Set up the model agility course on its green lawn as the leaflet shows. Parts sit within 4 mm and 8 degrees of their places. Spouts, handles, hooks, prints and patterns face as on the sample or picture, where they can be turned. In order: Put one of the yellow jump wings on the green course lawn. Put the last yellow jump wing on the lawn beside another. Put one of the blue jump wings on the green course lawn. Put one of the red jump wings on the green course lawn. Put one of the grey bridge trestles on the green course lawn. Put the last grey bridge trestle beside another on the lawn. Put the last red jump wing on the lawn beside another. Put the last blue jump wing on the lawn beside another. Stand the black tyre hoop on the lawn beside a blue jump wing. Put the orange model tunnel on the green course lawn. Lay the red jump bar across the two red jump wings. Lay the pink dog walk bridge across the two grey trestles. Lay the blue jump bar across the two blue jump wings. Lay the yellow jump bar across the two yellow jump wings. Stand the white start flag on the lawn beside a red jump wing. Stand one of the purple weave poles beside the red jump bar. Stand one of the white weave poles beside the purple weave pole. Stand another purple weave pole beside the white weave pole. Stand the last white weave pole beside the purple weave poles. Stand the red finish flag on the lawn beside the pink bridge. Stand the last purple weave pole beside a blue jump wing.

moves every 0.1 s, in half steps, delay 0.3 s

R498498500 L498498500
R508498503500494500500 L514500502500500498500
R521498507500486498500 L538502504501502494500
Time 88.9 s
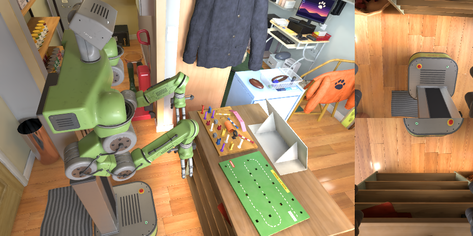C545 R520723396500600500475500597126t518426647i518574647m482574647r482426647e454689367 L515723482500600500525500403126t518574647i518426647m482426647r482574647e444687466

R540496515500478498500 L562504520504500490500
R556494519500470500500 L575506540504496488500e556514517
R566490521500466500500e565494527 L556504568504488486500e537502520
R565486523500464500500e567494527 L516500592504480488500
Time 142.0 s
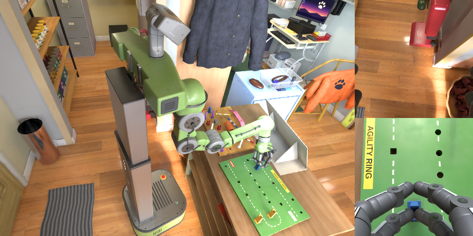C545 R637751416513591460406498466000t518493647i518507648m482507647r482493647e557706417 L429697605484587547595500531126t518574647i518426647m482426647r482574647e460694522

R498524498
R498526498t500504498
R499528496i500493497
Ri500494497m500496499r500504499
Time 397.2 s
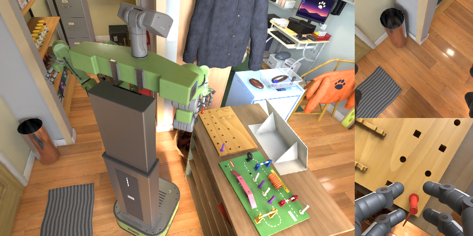C545 R567747536519596482431500428021t518481647i518519647m482518646r482481646e533699474 L326697534459587528557500582126t518574647i518426647m482426647r482574647e401695487

hold
hold
R503512496502500502500
R502528498502502502500
R502540498502502500500
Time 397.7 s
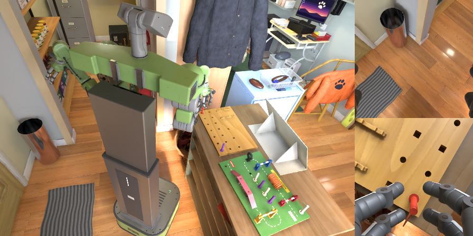C545 R567747536519596482431500428021t518481647i518519647m482518646r482481646e533699474 L326697534459587528557500582126t518574647i518426647m482426647r482574647e401695487

R500544498
R500544498
R500538498
R501522496
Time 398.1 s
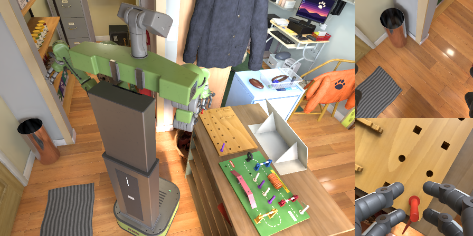C545 R568753536518597482430500428021t518481647i518519647m482518646r482481646e533702474 L326697534459587528557500582126t518574647i518426647m482426647r482574647e401695487

hold
hold
Rt500503500i500496499m500498500r500502500
Rt500505500i500494499m500496500r500504500
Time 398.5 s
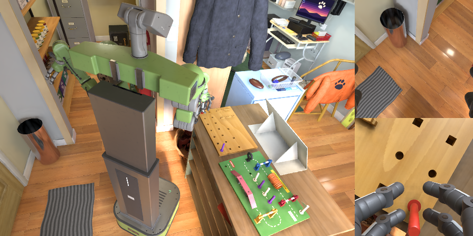C545 R568760536518597482430500428021t518481647i518519647m482518646r482481646e533706473 L326697534459587528557500582126t518574647i518426647m482426647r482574647e401695487

Rt500505500i500494500m500496500r500504500
Rt500505500i500495500m500496500r500504500
Rt500505500i500495500m500496500r500505500
Rt500505500i500495500m500496500
Rt500505500i500495500m500495500r500505500
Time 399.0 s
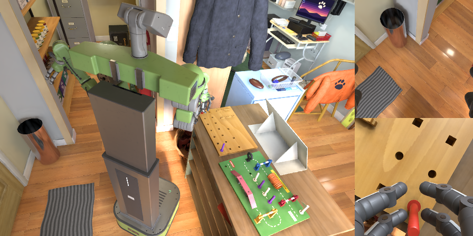C545 R568760535518597482430500428012t518486647i518514646m482515646r482484646e533706473 L326697534459587528557500582126t518574647i518426647m482426647r482574647e401695487

Rt500505500i500495500m500501500r500499500
R500500498t500502499i500497498m500496498r500504498
Rt500504497i500493496m500491496r500509496
Rt500503498i500494497m500492497r500508497
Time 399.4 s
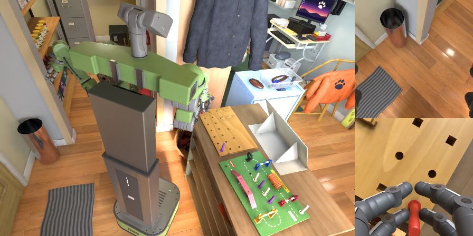C545 R568759535518597482430500428000t518492647i518508647m482513647r482487647e533706473 L326697534459587528557500582126t518574647i518426647m482426647r482574647e401695487

Rt500501499i500497498m500495498r500505498
Ri500497499r500505498
R500496498
R501480496
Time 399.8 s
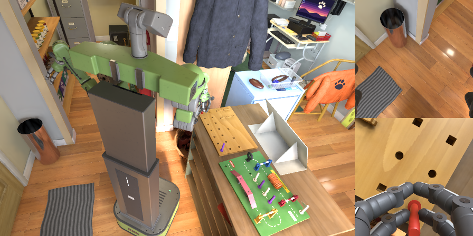C545 R568760536518597482430500428000t518493646i518506646m482512646r482488646e533706473 L326697534459587528557500582126t518574647i518426647m482426647r482574647e401695487

R504462490
R510456463
R515462432
R523472406500498500500
R533480394
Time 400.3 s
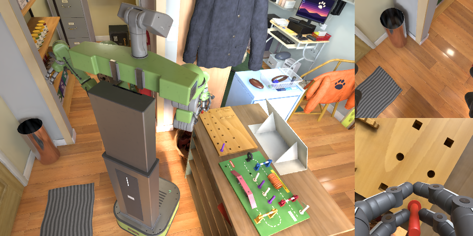C545 R568756535519597483431500428000t518493646i518506646m482512646r482488646e533705473 L326697534459587528557500582126t518574647i518426647m482426647r482574647e401695487

R542488391498498500500
R549488396
R560488404498498502500
R569488412
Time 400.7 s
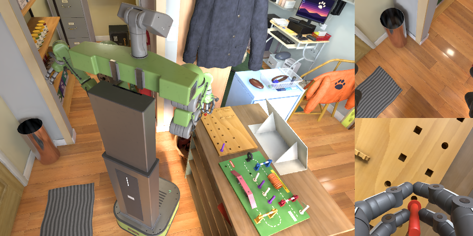C545 R572749518519597484431501427000t518493646i518506646m482512646r482488646e532705459 L326697534459587528557500582126t518574647i518426647m482426647r482574647e401695487

R580490420498498500500
R587490425
R587490425498498498500
R583490422
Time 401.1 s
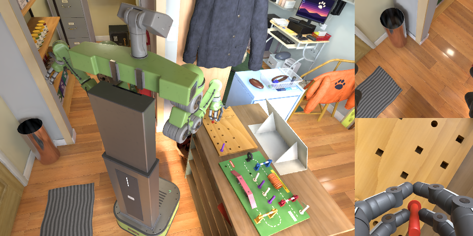C545 R584747499518597484432500426000t518493646i518506646m482512646r482488646e531706447 L326697534459587528557500582126t518574647i518426647m482426647r482574647e401695487

R572490414498498498500
R564490407
R554492401498498500500
R549492398
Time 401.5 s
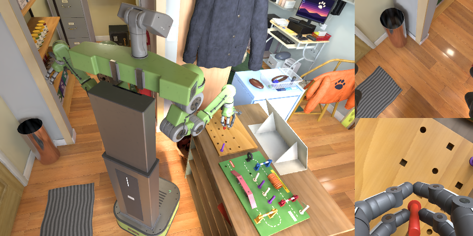C545 R601745483519597484433500425000t518493646i518506646m482512646r482488646e535705444 L326697534459587528557500582126t518574647i518426647m482426647r482574647e401695487

R547492398
R543492397
R523492394498498498500
R496492396
